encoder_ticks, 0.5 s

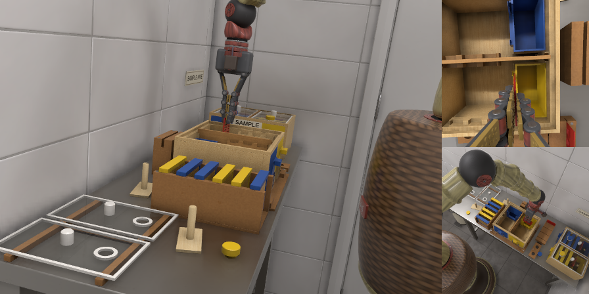R joints 37 32 21 89 5 39 -124, 525 -347 155, 0 6 -100, 99 -11 0, 2. Torso joints 385. Base. Camera 384 802 349, 13 -96 -24, -98 -15 11
2464,2416,2289,3063,2104,2492,635,2,385,0,0,2048

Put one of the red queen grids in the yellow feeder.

2482,2433,2284,3044,2147,2518,584,0,385,0,0,2048
